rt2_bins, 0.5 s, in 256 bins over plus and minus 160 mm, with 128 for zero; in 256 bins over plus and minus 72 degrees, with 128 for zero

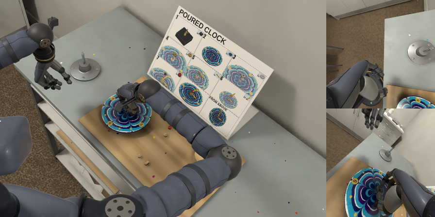R 581 -180 57, 1 1 -100, 77 64 1, 10, tips 18 29 107, 18 64 108, 6 44 64, -10 42 58, -22 41 52. L 599 37 147, -5 -57 -82, -7 -81 58, 32, tips 15 -23 124, 24 -70 125, 6 -70 125, -10 -41 66, -22 -39 60. Base. Camera -191 -281 1112, 60 -2 -80, 5 -100 6

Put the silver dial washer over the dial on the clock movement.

0 128 128 115 128 128 128 255 128 128 128 128 128 128 128 128 128 128 128 128 128 128 128 128 128 128 128 128 128 169 128 128 128 128 128 128 128 128 128 128 128 128 128 128 128 128 128 128
